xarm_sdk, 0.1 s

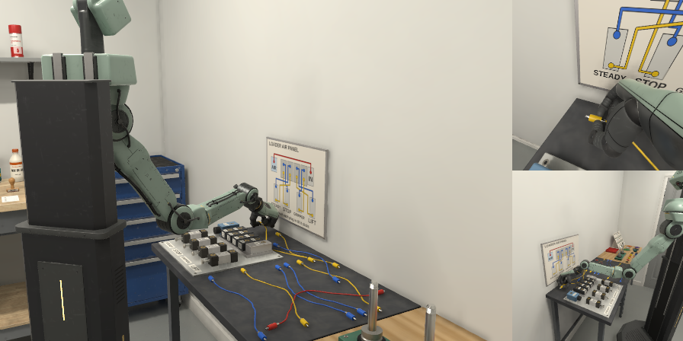R 760 -288 24, 40 31 -87, 67 -74 5, 0, tips 22 41 128, 25 68 130, 8 52 82, -13 48 73. Base. Camera -1187 -768 651, 95 24 -19, 25 -97 0
arm.set_servo_cartesian([760.0, -288.1, 23.6, 176.9, -29.9, 44.0])
arm.set_gripper_position(0)
arm.move_thumb(22.3, 41.3, 127.7)
arm.move_index(24.6, 67.9, 129.8)
arm.move_middle(8.0, 51.9, 82.3)
arm.move_ring(-13.4, 48.5, 73.2)
base.move(0.0, 0.0, 0.0)

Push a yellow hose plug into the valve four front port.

arm.set_servo_cartesian([739.3, -307.0, 76.6, 169.7, -31.4, 47.2])
arm.set_gripper_position(4)
arm.move_thumb(23.3, 48.2, 124.7)
arm.move_index(25.7, 60.9, 126.8)
arm.move_middle(8.0, 52.0, 78.3)
arm.move_ring(-13.4, 49.6, 70.2)
